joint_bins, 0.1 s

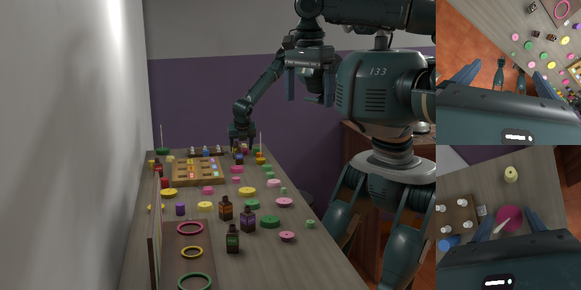R joints 69 119 -106 124 56 -76 -42, 119 -581 28, -25 -40 -88, -86 52 1, 66. L joints 130 26 -106 82 -55 98 -127, 464 123 365, 0 0 -100, 0 -100 0, 110. Torso joints 365. Base. Camera 1229 851 554, -55 -79 -27, -82 58 -4

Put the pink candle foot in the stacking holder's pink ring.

128 128 128 128 128 128 128 119 128 128 128 128 128 128 128 255 128 128 128 128
